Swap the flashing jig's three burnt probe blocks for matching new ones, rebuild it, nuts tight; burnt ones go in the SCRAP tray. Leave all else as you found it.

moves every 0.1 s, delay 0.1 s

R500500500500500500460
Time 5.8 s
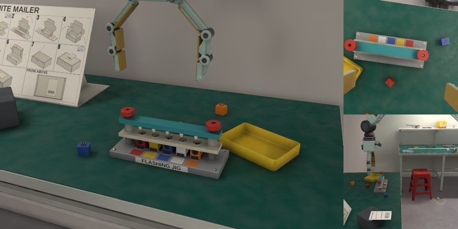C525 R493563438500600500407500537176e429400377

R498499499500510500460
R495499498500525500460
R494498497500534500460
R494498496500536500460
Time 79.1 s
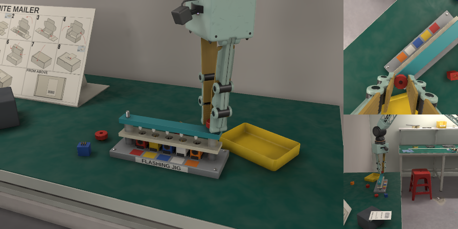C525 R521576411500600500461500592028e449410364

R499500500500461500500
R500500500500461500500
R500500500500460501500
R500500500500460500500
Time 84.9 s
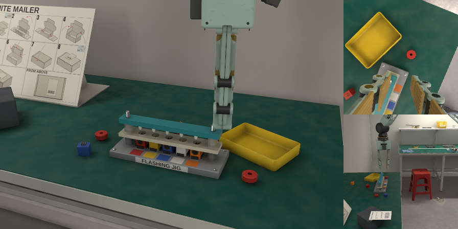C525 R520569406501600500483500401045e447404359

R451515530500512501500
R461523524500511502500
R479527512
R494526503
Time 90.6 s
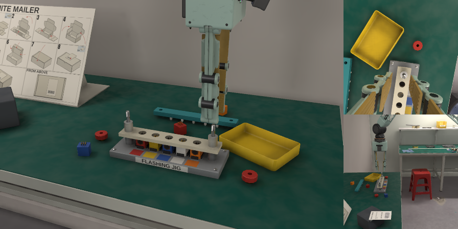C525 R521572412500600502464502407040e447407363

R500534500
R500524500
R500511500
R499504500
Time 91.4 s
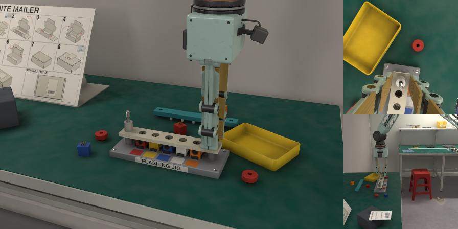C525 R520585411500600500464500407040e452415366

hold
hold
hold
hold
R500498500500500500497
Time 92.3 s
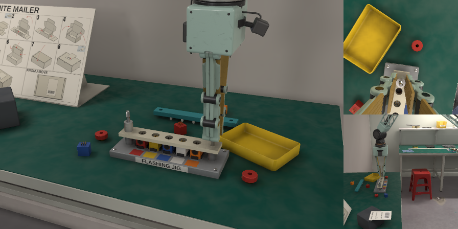C525 R520580411500600500464500407019e451413365

R500478500
R500478499
R501474494
R501474485
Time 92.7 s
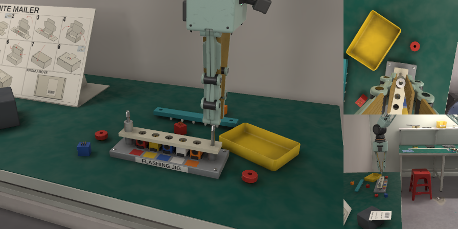C525 R520570411500600500464500407019e448407363

R502491469
R503512458
R503529457
R502537462
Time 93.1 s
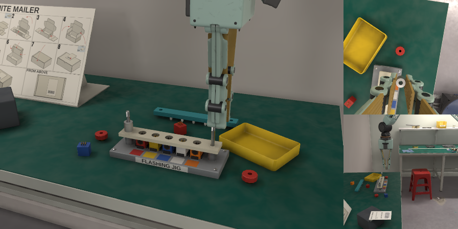C525 R521569396500600501464501407019e447402355

R502543468
R502543475
R501539484
R500532492
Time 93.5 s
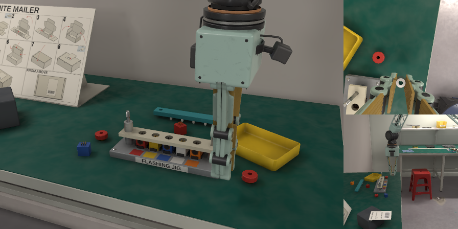C525 R522588384499600501464500407019e456409350

R499523497
R500514499
R500507500
hold
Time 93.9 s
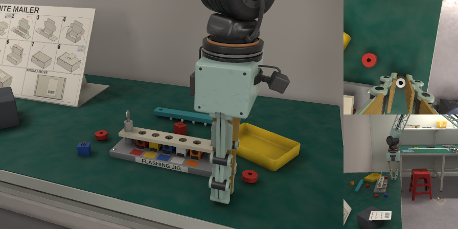C525 R522597382499600500464500407019e461416352

hold
R500500500500500500518
hold
hold
hold
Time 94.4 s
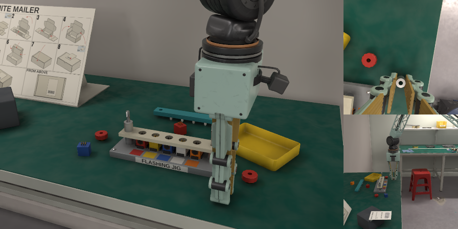C525 R522597382500600500464500407019e461416352

hold
R500500500
R500499500
R500492500
R498483502
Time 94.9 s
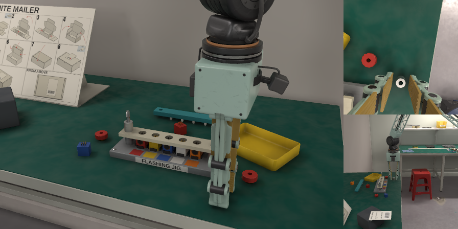C525 R522597382500600500464500407037e461416352

R490473509
R481469519
R471469529
R465474535499500500500
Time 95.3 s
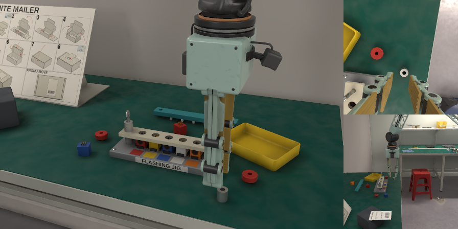C525 R518586387500600501464501407037e454408352

R461477538
R460479539
R460483539
R459485540
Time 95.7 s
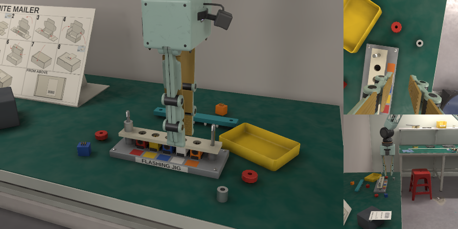C525 R502576403502600500464500407037e440399361

R458487541
R459490541
R463498537
R470508530
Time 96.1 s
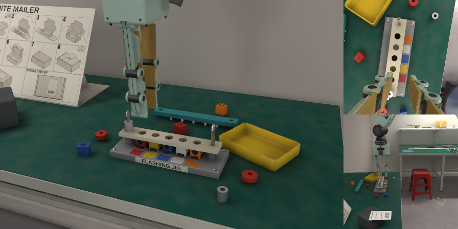C525 R484570420502600499464500407037e427394370

R483523517
R495534505
R502534499
R501524499
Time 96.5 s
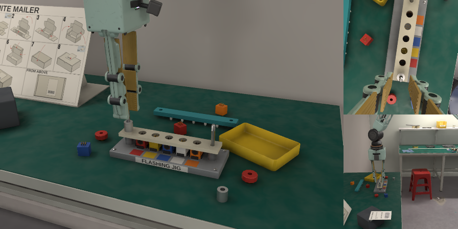C525 R475578429501600499464499407037e425399379

R501512500
hold
hold
hold
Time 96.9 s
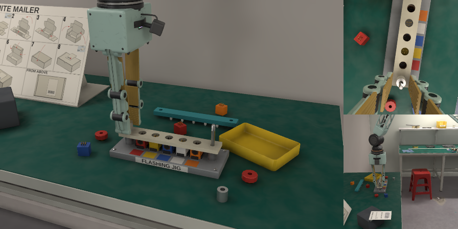C525 R476585429500600500464500407037e428403381

R500500500500500500480
hold
hold
hold
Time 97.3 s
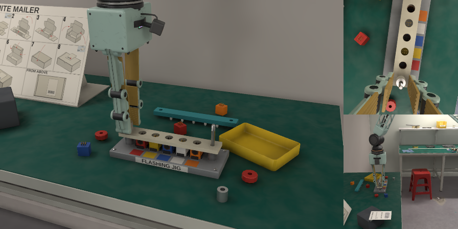C525 R476585429500600500464500407027e428403381

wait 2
R500499500500500500497
R500492500
R500485500
R500480499
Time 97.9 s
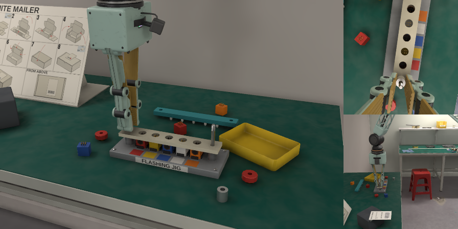C525 R476583429500600500464500407019e428402380

R500479500
R500478500
R499477501
R499473506
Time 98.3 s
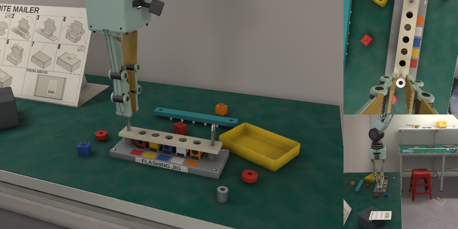C525 R476574428500600500464500407019e424397377

R497473514
R493490529
R491510540
R491529543
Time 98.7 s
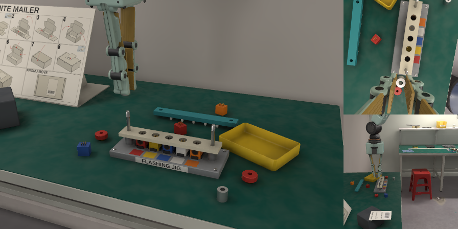C525 R474565435500600500464500407019e420393377

R492539536
R493545528
R495547521
R497542513
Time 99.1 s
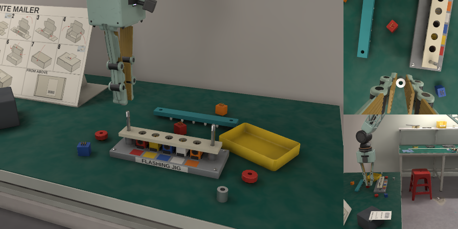C525 R471580451500600498464498407019e421407391

R499534507
R499524502
R500516500
R500507500
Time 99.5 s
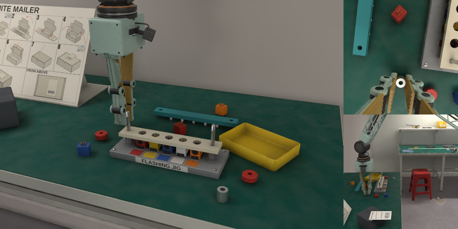C525 R470595455500600499464499407019e425418398

R500502500
hold
hold
R500501500500500500537
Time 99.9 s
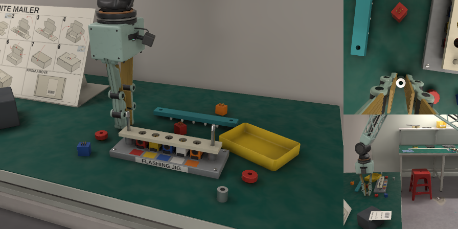C525 R470597455500600500464500407019e425418399

hold
hold
hold
hold
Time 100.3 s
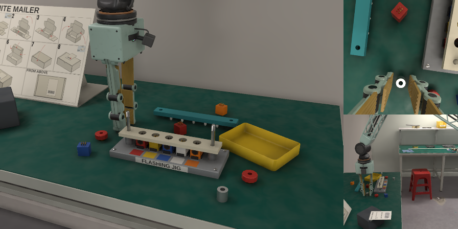C525 R470597455500600500464500407043e425418399

hold
R500498500
R500491500
R500481499
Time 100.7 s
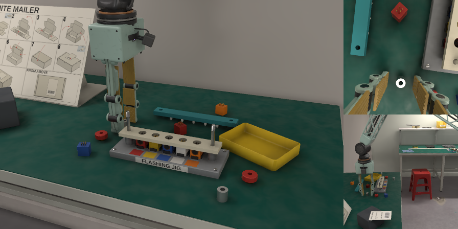C525 R470597455500600500464500407056e425418398

R502466497
R506454493
R514449483
R523453472
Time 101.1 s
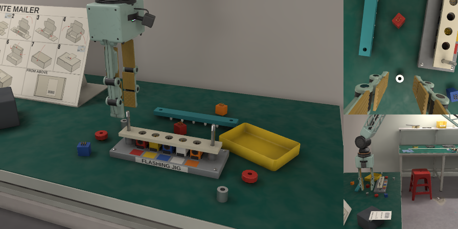C525 R471583453501600500464500407056e422409393

R533468461
R538486454
R541505451
R539518453
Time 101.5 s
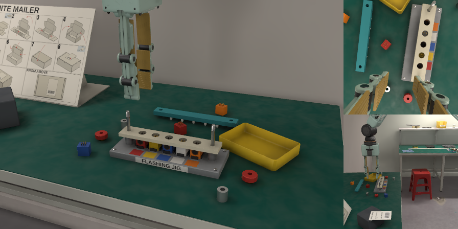C525 R484569438500600501464501407056e426399378

R532531462
R522537473
R511536486
R504529496
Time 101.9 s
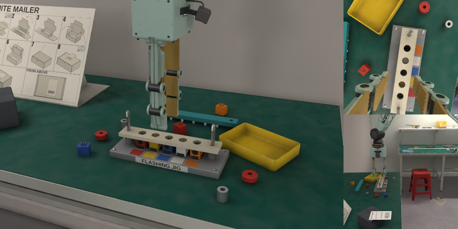C525 R497580421499600501464500407056e439405372

R500515500
R500504500
hold
hold
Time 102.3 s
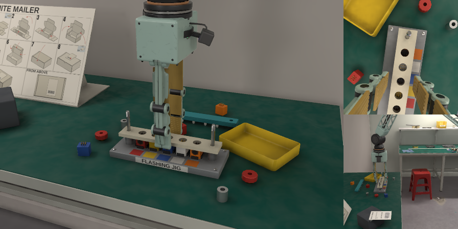C525 R498587420500600500464500407056e442410374

hold
R500500500500500500478
hold
hold
hold
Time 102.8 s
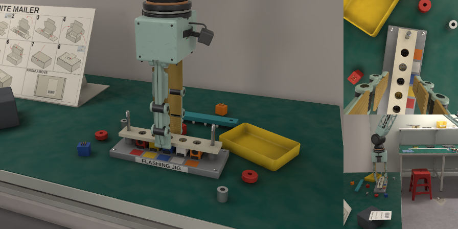C525 R498587420500600500464500407056e442410374

hold
hold
hold
R500495500500500500495
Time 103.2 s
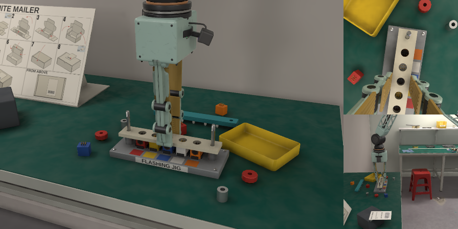C525 R498587420500600500464500407039e442410374

R500486500
R500478500
R500475500
R499476500
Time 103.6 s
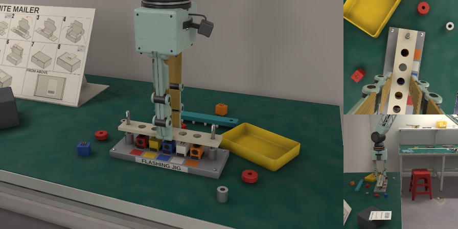C525 R498582420500600500464500407038e439406372

R500475501
R499472499
R498469495
R494478483
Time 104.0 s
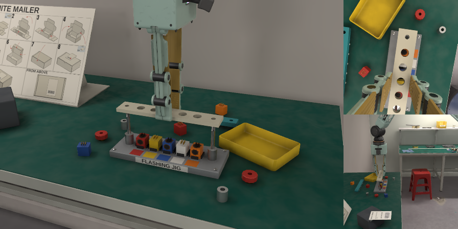C525 R498571420500600500464500407038e435400369

R488499468
R486521462
R487535464
R489542470
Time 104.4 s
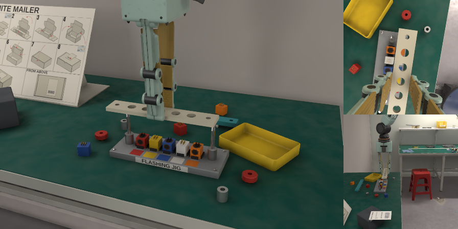C525 R494569408501600501464501407038e433394362

R491546475
R492543481
R495536488
R497527494
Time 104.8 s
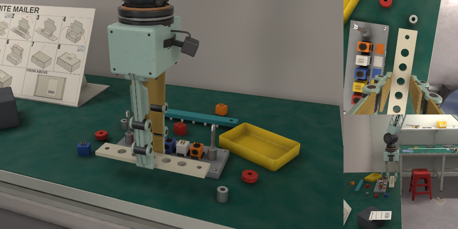C525 R489589397500600500464500407038e441401363

R499519498
R500510500
R500503500
hold
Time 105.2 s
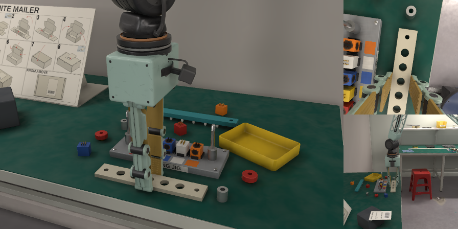C525 R488597395500600500464499407039e445407365

hold
R500501500500500500512
hold
hold
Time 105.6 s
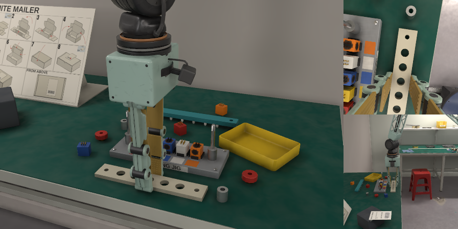C525 R489597395500600500464500407039e445407365

hold
hold
R500498500
R500495500
